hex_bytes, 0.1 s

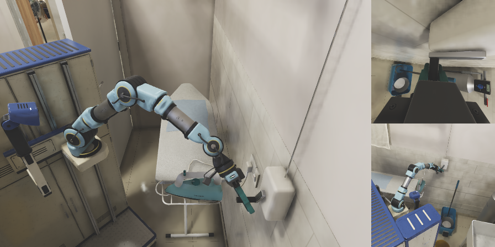R 210 711 484, 49 65 -58, 2 -68 -74, 20. Camera 1846, 0 59 81, 100 1 0

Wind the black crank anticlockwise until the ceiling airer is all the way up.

7AC8EB8A0800800800FF4
